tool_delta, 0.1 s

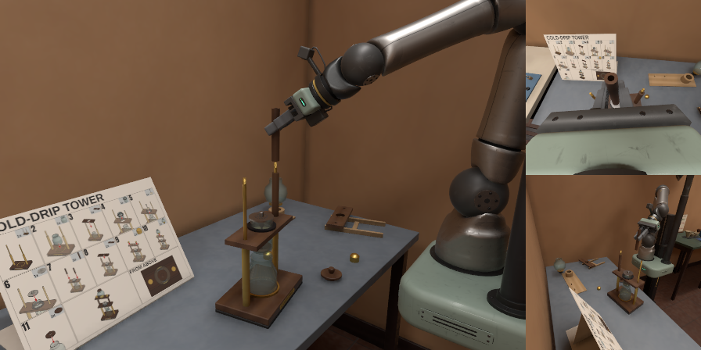R 24 121 817, -72 59 37, 45 0 89, 17. Base. Camera 550, 0 27 96, 100 0 0

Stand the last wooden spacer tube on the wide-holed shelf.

R501492504500500500490 B500500500
